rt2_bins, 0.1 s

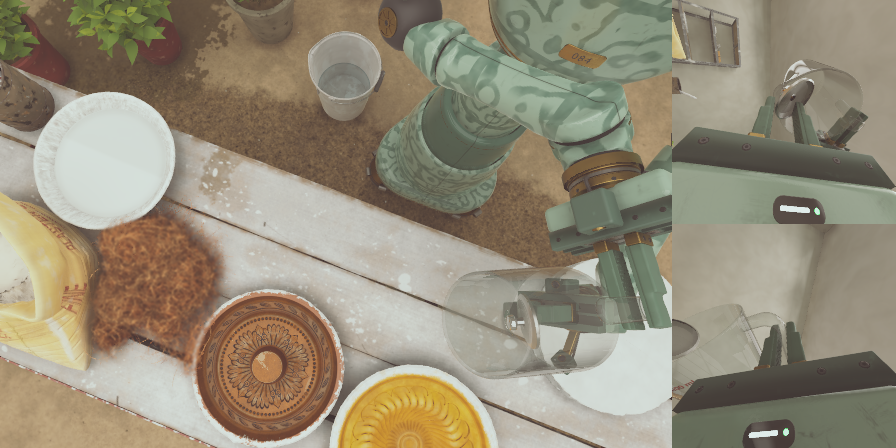R 487 58 540, 89 37 25, -39 39 83, 9. L 513 35 385, 27 -80 54, -18 51 84, 26. Camera 546 -216 890, -10 -4 -99, -36 93 0

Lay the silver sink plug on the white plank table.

0 128 128 128 128 128 128 255 128 128 128 128 128 128 195
